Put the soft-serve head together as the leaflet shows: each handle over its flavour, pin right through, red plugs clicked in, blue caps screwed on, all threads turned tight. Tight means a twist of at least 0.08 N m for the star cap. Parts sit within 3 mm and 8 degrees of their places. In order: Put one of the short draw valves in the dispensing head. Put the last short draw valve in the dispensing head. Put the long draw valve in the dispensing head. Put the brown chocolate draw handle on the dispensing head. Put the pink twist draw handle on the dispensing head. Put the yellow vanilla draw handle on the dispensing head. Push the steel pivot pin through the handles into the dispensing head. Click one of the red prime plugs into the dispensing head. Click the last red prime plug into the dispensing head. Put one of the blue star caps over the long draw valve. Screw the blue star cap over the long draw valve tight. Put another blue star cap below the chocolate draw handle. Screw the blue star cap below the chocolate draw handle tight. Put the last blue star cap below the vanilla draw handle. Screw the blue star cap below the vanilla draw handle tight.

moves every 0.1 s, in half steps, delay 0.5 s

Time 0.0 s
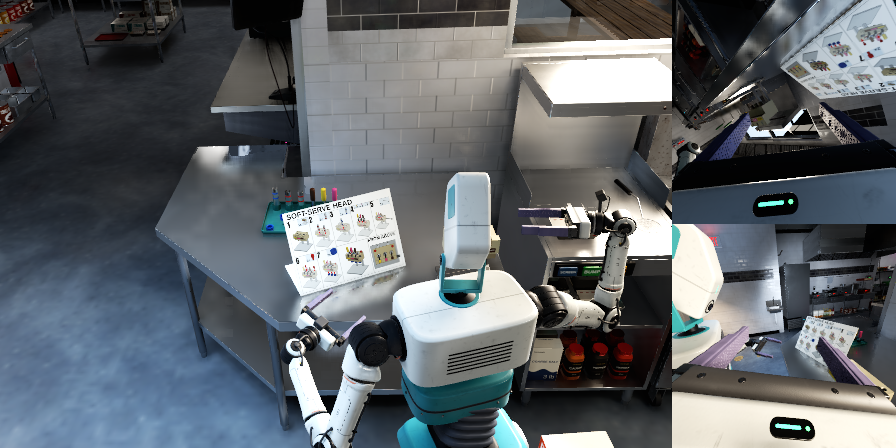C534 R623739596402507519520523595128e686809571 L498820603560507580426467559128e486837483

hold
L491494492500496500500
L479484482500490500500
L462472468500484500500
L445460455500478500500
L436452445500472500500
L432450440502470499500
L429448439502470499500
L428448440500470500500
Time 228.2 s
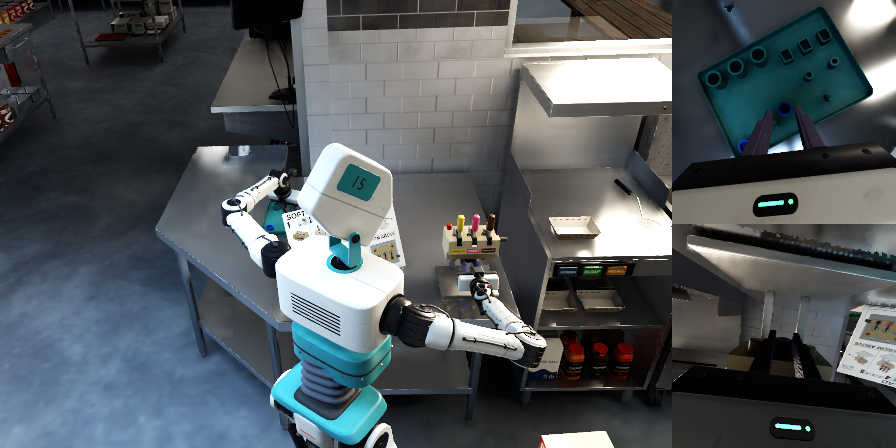C534 R606824663495517598400500495030e616793525 L446837757516591537592500461040e405769663

hold
hold
hold
hold
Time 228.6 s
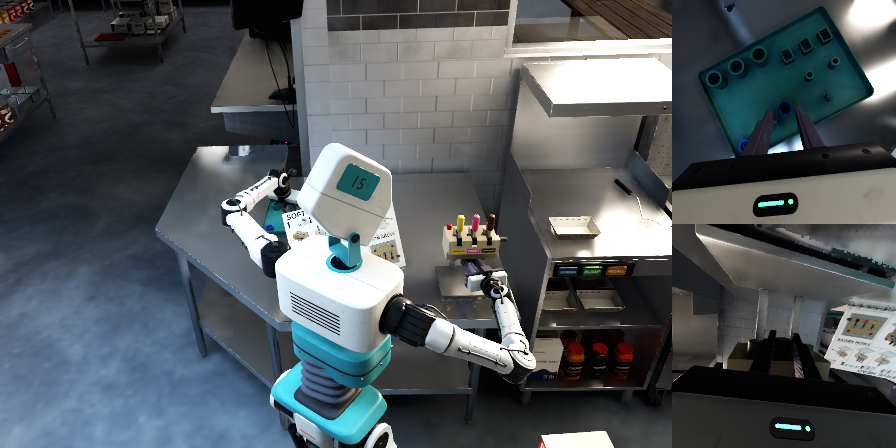C534 R606824663478518596403500477030e611806523 L446837757516591537592500461040e405769663

hold
R500502500498508501500
R500502500498520501500
R499500503500524500500
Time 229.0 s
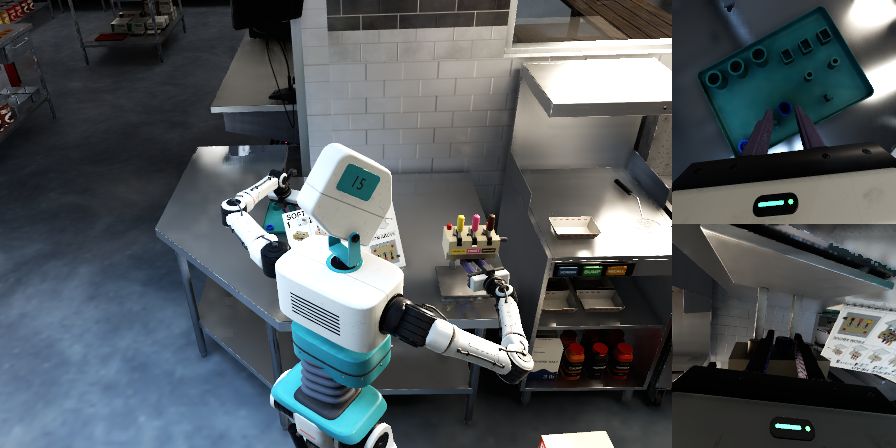C534 R606824663474517595403500474035e610807525 L446837757516591537592500461040e405769663

R497498503502522499500
R498498501502522499500
R501498497500522500500
R503500497500522500500
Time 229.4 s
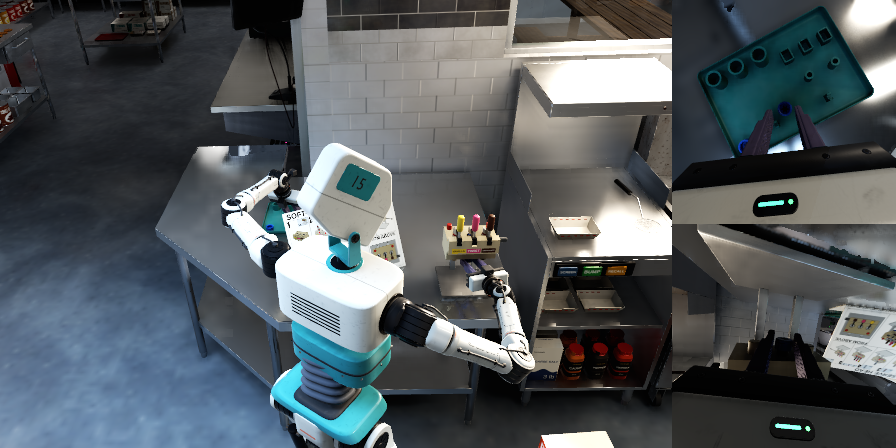C534 R606824663479518596402500479035e610806524 L446837757516591537592500461040e405769663

R504502499500524500500
R503502501500538500500
R504500501498550501500
R501504497498544501500
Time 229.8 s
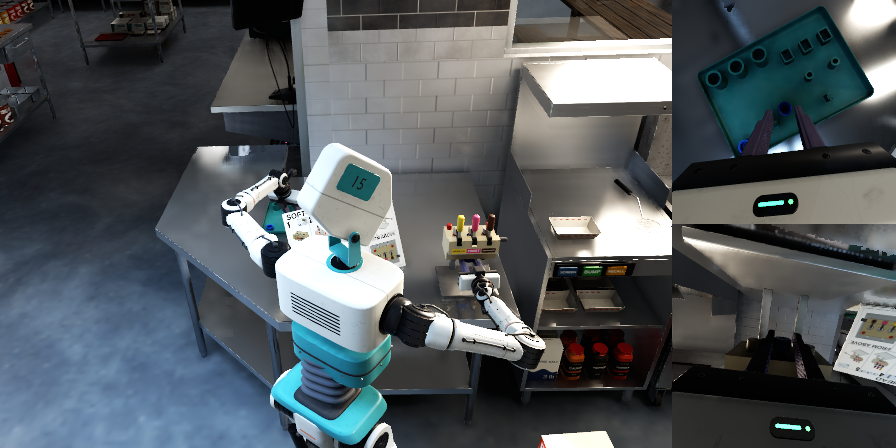C534 R606824663495517598400500494035e616794525 L446837757516591537592500461040e405769663

R501504497498530501490
R502502499500516500500
hold
hold
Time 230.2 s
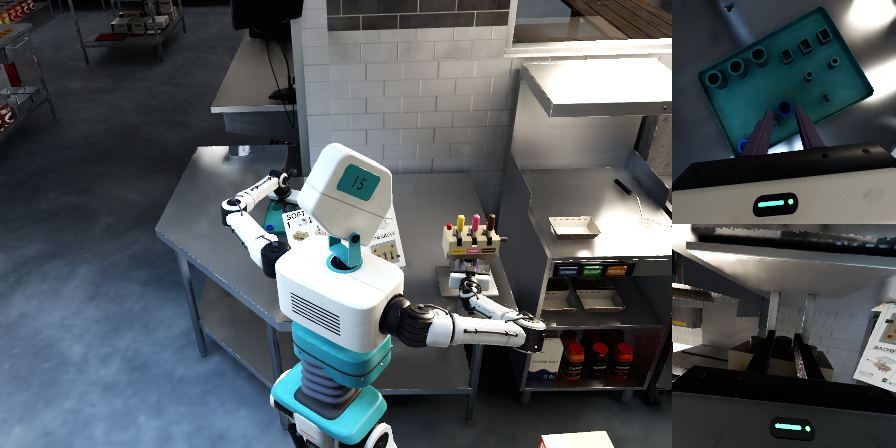C534 R606824663521516596402499522035e618786531 L446837757516591537592500461040e405769663

hold
hold
R498498501500498500500e503490501
R498500501500490500492
